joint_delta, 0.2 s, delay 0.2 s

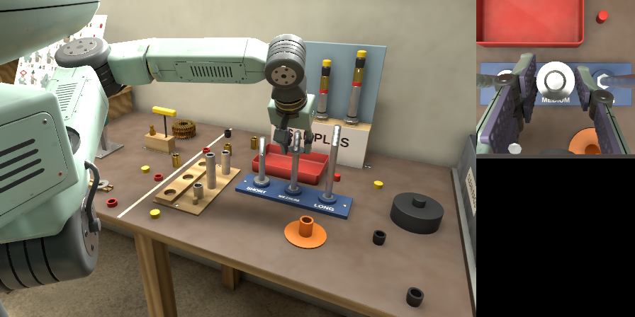R joints -41 106 81 115 101 85 103, 754 -139 902, 50 1 -86, 1 -100 -1, 38. Torso joints 572. Base. Camera 66 -329 1236, 79 39 -47, 44 -90 -1

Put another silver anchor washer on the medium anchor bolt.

R505451592531591451453462 B500500500
